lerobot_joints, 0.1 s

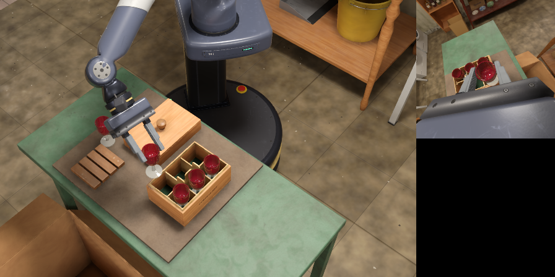R joints 40 50 66 57 59 81, 630 -264 215, 66 38 -65, 50 -87 0, 42. Torso joints 503. Base. Camera 1408 -242 1260, -60 9 -79, 18 98 -2
{"j1.pos": 39.6, "j2.pos": 49.9, "j3.pos": 66.3, "j4.pos": 57.2, "j5.pos": 58.5, "j6.pos": 80.8, "grip.pos": 38, "t1.pos": 503.2, "forward.pos": 0.0, "left.pos": 0.0, "turn_left.pos": 0.0}

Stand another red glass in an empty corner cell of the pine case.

{"j1.pos": 38.0, "j2.pos": 51.9, "j3.pos": 64.1, "j4.pos": 57.1, "j5.pos": 61.3, "j6.pos": 78.9, "grip.pos": 30, "t1.pos": 503.2, "forward.pos": 0.0, "left.pos": -0.2, "turn_left.pos": 0.0}
